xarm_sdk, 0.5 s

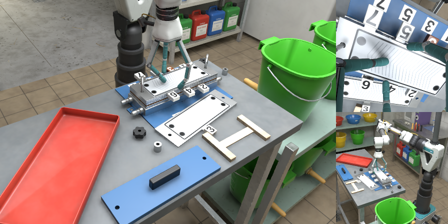R 462 -247 68, 2 9 -100, 26 96 9, 59, tips 0 -14 193, 46 12 199, -46 11 199. Base. Camera 987 -841 587, -51 58 -63, 72 69 7
arm.set_servo_cartesian([461.9, -247.1, 67.6, 174.9, 0.0, 165.0])
arm.set_gripper_position(288)
arm.move_thumb(0.0, -13.5, 193.4)
arm.move_index(46.0, 11.5, 198.8)
arm.move_middle(-45.8, 11.2, 198.7)
base.move(0.0, 0.0, 0.0)

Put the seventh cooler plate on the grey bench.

arm.set_servo_cartesian([462.4, -246.6, 77.1, 174.8, 0.0, 165.2])
arm.set_gripper_position(216)
arm.move_index(7.7, 4.7, 191.3)
arm.move_middle(-7.3, 4.6, 191.2)
base.move(0.1, 0.0, 0.0)
